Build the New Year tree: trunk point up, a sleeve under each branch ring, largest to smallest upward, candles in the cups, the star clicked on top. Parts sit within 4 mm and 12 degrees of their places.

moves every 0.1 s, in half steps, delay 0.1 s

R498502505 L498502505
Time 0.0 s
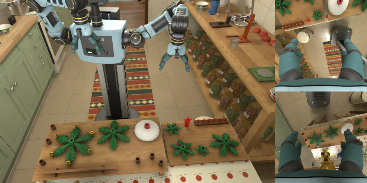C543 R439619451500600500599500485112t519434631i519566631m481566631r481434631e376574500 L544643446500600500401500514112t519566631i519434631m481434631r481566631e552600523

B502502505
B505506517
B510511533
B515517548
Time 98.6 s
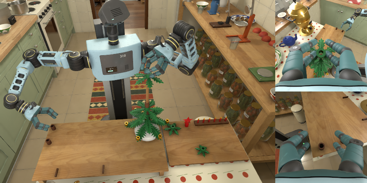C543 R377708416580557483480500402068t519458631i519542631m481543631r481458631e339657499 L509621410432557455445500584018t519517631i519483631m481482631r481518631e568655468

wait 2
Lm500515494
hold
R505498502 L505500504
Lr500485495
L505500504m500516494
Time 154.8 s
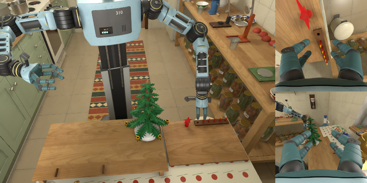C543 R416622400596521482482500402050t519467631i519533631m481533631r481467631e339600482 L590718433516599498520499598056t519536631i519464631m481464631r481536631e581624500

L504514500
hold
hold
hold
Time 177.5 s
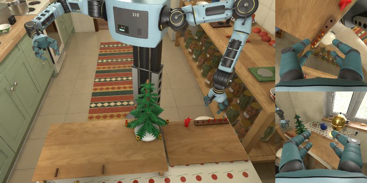C543 R392622453561521424422500437050t519467631i519533631m481533631r481467631e386600565 L602698427512599511433500574055t519536631i519464631m481464631r481536631e612576457

L502574496501456498500
L501554498500466500500
L502542501500476500500
L502544505498478499500
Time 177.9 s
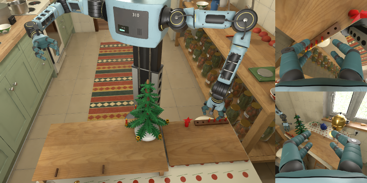C543 R392622452561521424422500437050t519467631i519533631m481533631r481467631e386600565 L602711426509598515416500555055t519536631i519464631m481464631r481536631e612587449

L505552509498480499500
L508552512500484500500
L508542512
L506526511500496500500
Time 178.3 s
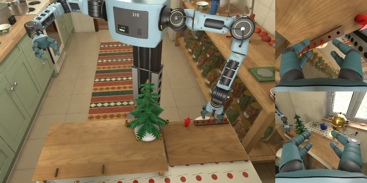C543 R392622453561521424422500437050t519467631i519533631m481533631r481467631e386600565 L603721428508598516410500544055t519536631i519464631m481464631r481536631e611595444

hold
hold
hold
hold
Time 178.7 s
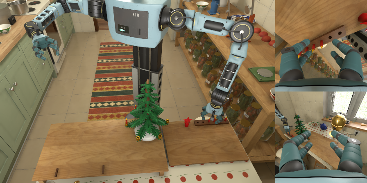C543 R392622453561521424422500437050t519467631i519533631m481533631r481467631e386600565 L604722429508598516410500544055t519536631i519464631m481464631r481536631e610596444

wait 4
L499500502
hold
hold
hold
L496524498t500488500i500512500m500512500r500488500
L494544495
L494550495t500488500i500512500m500512500r500488500
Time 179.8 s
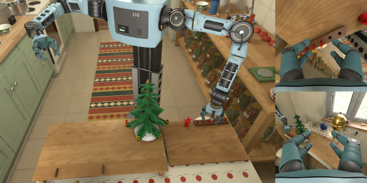C543 R392622453561521424422500437050t519467631i519533631m481533631r481467631e386600565 L603723428508598516410500544052t519534631i519466631m481466631r481534631e610597443

L497540497t500488500i500513500m500513500r500488500
L498522499t500488500i500513500m500513500r500488500
Lt500489500i500512500m500512500r500488500
Lt500497499i500505498m500505498r500495499
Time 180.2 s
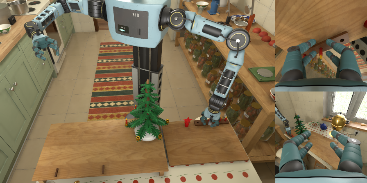C543 R392622452561521424422500437050t519467631i519533631m481533631r481467631e386600565 L602731427508598516410500544020t519517631i519481632m481481632r481519631e608604440

L501500503t500494498i500510496m500510496r500490497
Lt500499499i500503499m500503499r500498499
L502498501t500495499i500506498m500506498r500494498
L500482500t500494498i500508497m500510496r500490496
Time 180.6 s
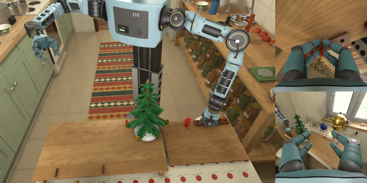C543 R392622453561521424422500437050t519467631i519533631m481533631r481467631e386600565 L602731428508598516410500544004t519511630i519491629m481489630r481512630e608604440

L500460496t500493497i500510496m500512495r500488495
L499432478t500496498i500507497
L497412453t500499500i500502500m500507498r500493498
L475408425500498500500t500502501i500498501m500503499r500498499
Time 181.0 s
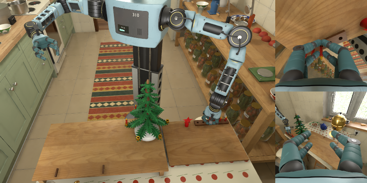C543 R392622453561521424422500437050t519467631i519533631m481533631r481467631e386600565 L602725426508598516410500544000t519507629i519495628m481490630r481511630e609599442

L445414404500496500500i500498501
L413430397500494500500m500503499
L391444397500494500500t500498499i500503499m500508497r500492497
L381454400500492500500t500495498i500507497m500511495r500488495
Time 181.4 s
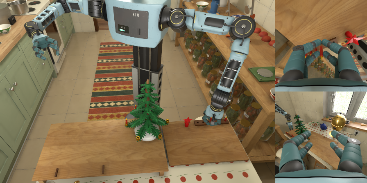C543 R392622453561521424422500437050t519467631i519533631m481533631r481467631e386600565 L594710411508598515409500542000t519509630i519493629m481489630r481512630e610594443

L378456401500492500500i500507497
L377454402499492502500
L378452405499492502500t500502501i500498501m500502499r500498499e446548436
L381448413500492500500e439540435
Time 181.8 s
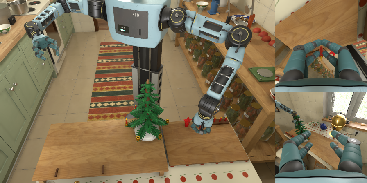C543 R392622452561521424422500437050t519467631i519533631m481533631r481467631e386600565 L570701390507598516407500537000t519507629i519495628m481490630r481511630e602605432

L391446422498494499500i500498501e438528439
L410446441498494499500t500499500i500501500m500505499r500495499
L435450464t500496498i500506497m500510496r500490496
L460460486t500495497i500507496m500512495r500488495
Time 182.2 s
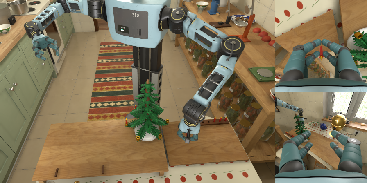C543 R391622452561521424422500437050t519467631i519533631m481533631r481467631e387600565 L551691377506598517406500533000t519509630i519493629m481490630r481512630e593609423

L478468501499498502500t500496498
L476462513t500502501i500498501m500502499r500498499
L464448521500496500500
L441434524500494500500i500498501
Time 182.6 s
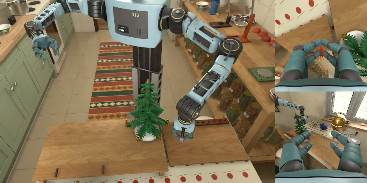C543 R392622453561521424422500437050t519467631i519533631m481533631r481467631e387600565 L547685376505599516405500532000t519508629i519494628m481490630r481511630e593608422

L425428525500494500500t500499500i500501500m500505499r500495499
L428440522t500496498i500506497m500510496r500490496
L442454515502496501500t500495497i500507496m500511495r500488495
L458468510t500496498m500511495
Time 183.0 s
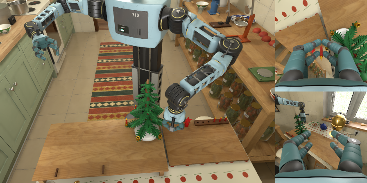C543 R391622453561521424422500437050t519467631i519533631m481533631r481467631e387600565 L535674380505599516404500529000t519508630i519494629m481490630r481512630e590607420

L464476508t500502501i500498501m500502499r500498499
L448476507500496500500
L426478504i500498501
L398498493500494500500t500499500i500501500m500505498r500495498
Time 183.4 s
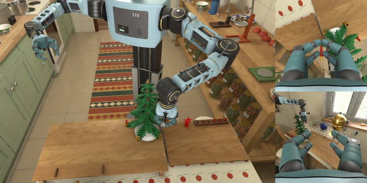C543 R392622453561521424422500437050t519467631i519533631m481533631r481467631e387600565 L525668382505598517404500527000t519509630i519493629m481490630r481512630e584608416

L380528478500492500500t500496498i500506497m500510496r500490496
L386554470500490500500t500495498i500507497m500511496r500489496
L406568466r500489496e396530477
L436562471497494501500t500502501i500497501m500502499r500498499e421520486
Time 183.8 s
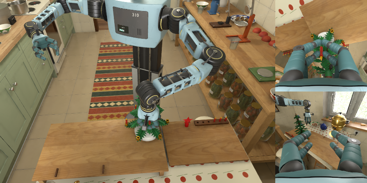C543 R391622453561521424422500437050t519467631i519533631m481533631r481467631e387600565 L507672379505598518403500523000t519508629i519495628m481490630r481511630e569612410

L462550478t500502501
L476538485i500498501
L484538493499498502500t500499499i500501499m500505498r500495498
L490550507499498502500t500496498i500506497m500510496r500490496
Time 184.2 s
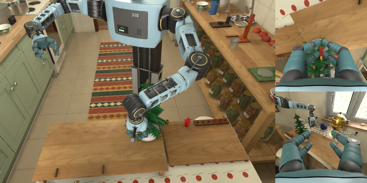C543 R391622453561521424422500437050t519467631i519533631m481533631r481467631e387600565 L497682374504598517402501520000t519509630i519493629m481490630r481512630e556616408

L499564522t500495498i500508497m500511496r500489496
L506560529497498501500m500511495
L513544530t500502501i500498501m500502499r500498499
L512522523
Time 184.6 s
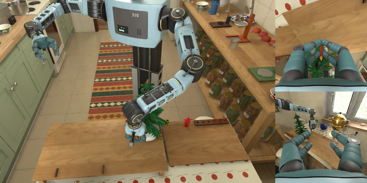C543 R391623453561521424422500437050t519467631i519533631m481533631r481467631e387600565 L496692376504598517402500519000t519507629i519495628m481491630r481511630e556620409

L509510513
Lt500499500i500501500m500505499r500495499
Lt500496498i500506497m500510496r500490496
Lt500495498i500507497m500511495r500489496
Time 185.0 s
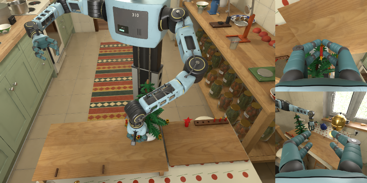C543 R391622453561521424422500437050t519467631i519533631m481533631r481467631e387600565 L497695379503599517402500519000t519509630i519493629m481490630r481512630e558621410

hold
Lt500502501i500497501m500502499r500498499
Lt500502501
Li500498501
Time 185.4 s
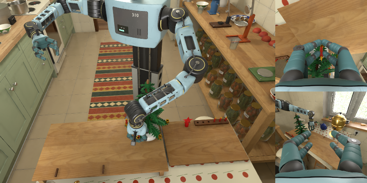C543 R391622453561521424422500437050t519467631i519533631m481533631r481467631e387600565 L497695379503599517402500519000t519508629i519495628m481490630r481511630e558621410

Lt500499500i500501500m500505499r500495499
Lt500496498i500506497m500509496r500490496
Lt500495497i500508496m500511495r500489495
L498502504t500503502i500496503m500499501r500499501
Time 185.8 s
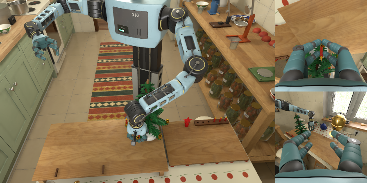C543 R391622453561521424422500437050t519467631i519533631m481533631r481467631e387600565 L497695379503599517402500519000t519508629i519494628m481490630r481511630e558621410

L493506506502500501500i500495503
L493510506t500503502
L498514504i500497501
L502518501
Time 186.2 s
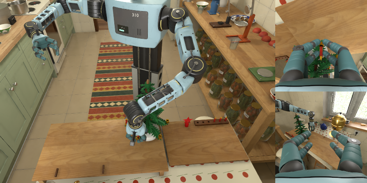C543 R391622453561521424422500437050t519467631i519533631m481533631r481467631e387600565 L496696380503598518402500519004t519511631i519490631m481488632r481512632e557622410

L503522499r500498500
L501522498
L501520498
L502516501
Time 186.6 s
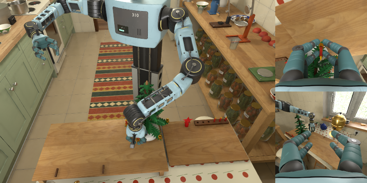C543 R391622453561521424422500437050t519467631i519533631m481533631r481467631e387600565 L496700379503598518402500519005t519511631i519489631m481488632r481511632e555623411

hold
L503498503m500502499r500499499
L503488503
hold
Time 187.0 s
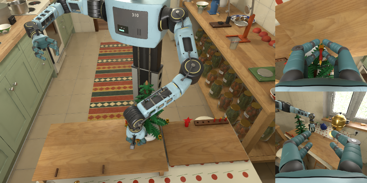C543 R391622453561521424422500437050t519467631i519533631m481533631r481467631e387600565 L496701379503598518402500519005t519511631i519489631m481489631r481511631e555624411

hold
hold
hold
Lm500501500r500501500
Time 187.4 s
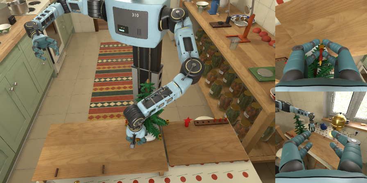C543 R391622453561521424422500437050t519467631i519533631m481533631r481467631e387600565 L496700379503598517402500519005t519511631i519489631m481489631r481510631e555624411

L504498502m500500501
Lm500499500
Lm500499500
hold
